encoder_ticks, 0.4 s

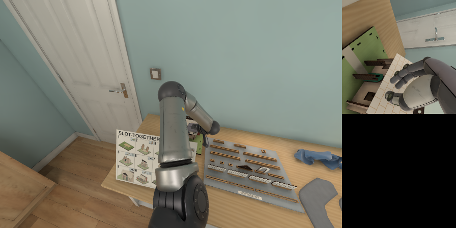R joints -38 127 88 112 -66 75 -1, 73 -589 151, -3 -46 -89, 99 -16 5, 13, tips 13 27 104, 20 53 105, 5 53 105, -8 34 55. Torso joints 830. Base. Head -75 40. Camera 72 -85 713, 20 -74 -64, -96 -27 0
1617,3494,3046,3324,1293,2897,2037,13,13,27,104,20,53,105,5,53,105,-8,34,55,830,0,0,2048,1200,2503

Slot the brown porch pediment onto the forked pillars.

1618,3495,3044,3328,1297,2895,2041,16,13,25,104,20,54,105,5,54,105,-8,34,56,831,0,0,2048,1201,2503
